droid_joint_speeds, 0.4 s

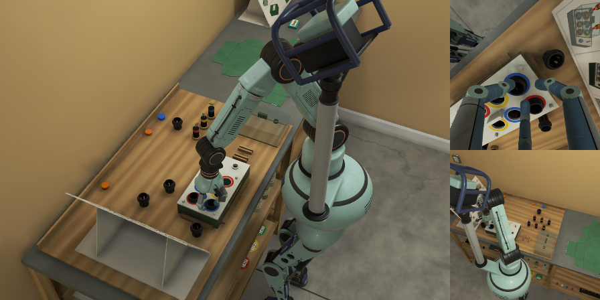R joints -50 22 121 -8 33 31, 272 322 970, 3 2 -100, 91 42 4, 39, tips 0 -27 147, 24 14 147, -24 14 147. Torso joints 314. Base. Camera -213 1238 2313, 29 -63 -72, -90 -44 2

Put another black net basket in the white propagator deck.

[-0.10, 0.27, -0.51, 0.06, 0.27, -0.41, 0.66, 0.000, -0.011, 0.000, 0.006, 0.004, 0.000, -0.006, 0.004, 0.000, 0.000, 0.000, 0.000, 0.000]
